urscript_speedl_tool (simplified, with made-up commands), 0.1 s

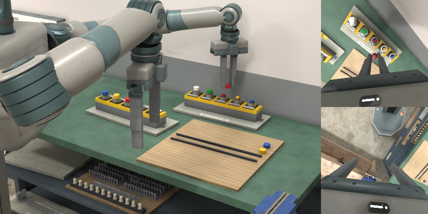R -34 508 1100, 0 100 0, 25 0 97, 128. L 245 677 1864, 0 100 -1, 96 1 29, 22. Base. Camera 820, 0 38 92, 100 0 0

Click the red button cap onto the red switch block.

right: speedl(in_tool([0.000, 0.000, 0.000, 0.00, 0.00, 0.00]), a=5)
right: rq_move(0)
left: speedl(in_tool([0.091, 0.018, 0.085, 0.00, 0.00, 0.00]), a=5)
left: rq_move(255)
set_base([0.000, 0.000, 0.00])
